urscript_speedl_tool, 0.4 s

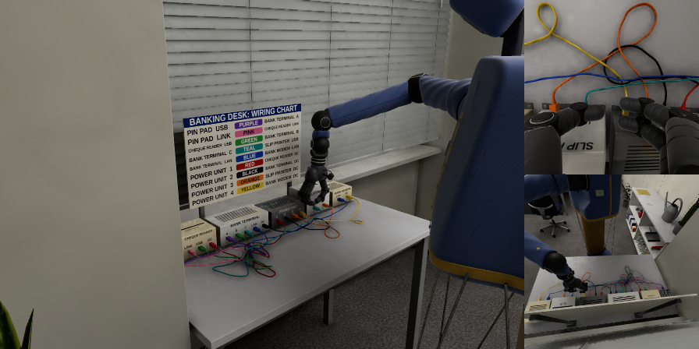R 211 644 1669, -9 100 -2, -77 -8 -64, 19, tips 0 -22 158, 15 20 160, -15 21 160. Camera 721, -1 29 96, 100 2 0

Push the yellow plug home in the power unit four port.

speedl(in_tool([-0.019, 0.075, 0.047, -0.01, -0.02, 0.00]), a=5)
rq_move(223)
set_thumb([0.000, 0.000, 0.000])
set_index([0.000, 0.000, 0.000])
set_middle([0.000, 0.000, 0.000])
